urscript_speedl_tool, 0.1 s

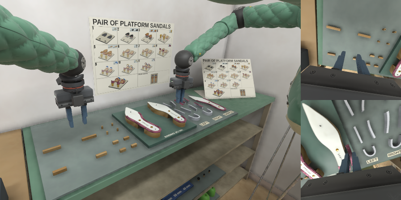R 164 329 829, 1 100 0, 89 0 46, 10. L -242 310 537, 0 100 0, 80 0 60, 34. Camera 441, 2 37 93, 100 -4 0

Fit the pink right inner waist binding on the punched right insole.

speedl(in_tool([-0.067, -0.161, 0.036, 0.00, 0.00, 0.00]), a=5) # right
rq_move(242) # right
speedl(in_tool([0.000, 0.000, 0.000, 0.00, 0.00, 0.00]), a=5) # left
rq_move(177) # left
